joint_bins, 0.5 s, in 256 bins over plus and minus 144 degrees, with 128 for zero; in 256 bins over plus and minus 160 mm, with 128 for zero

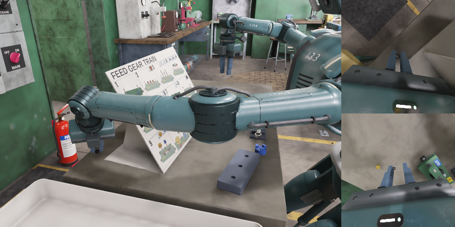R joints 120 75 -104 114 -77 100 -18, 380 -350 987, 0 0 -100, -84 54 0, 26. L joints 89 33 -94 46 -64 65 -51, 675 241 889, 27 -44 -86, -85 -53 0, 12. Torso joints 315. Base. Camera 260 812 1274, 29 -88 -39, -95 -30 -2

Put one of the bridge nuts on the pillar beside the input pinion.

128 128 128 128 128 128 128 61 129 143 130 140 128 133 122 1 128 128 128 128
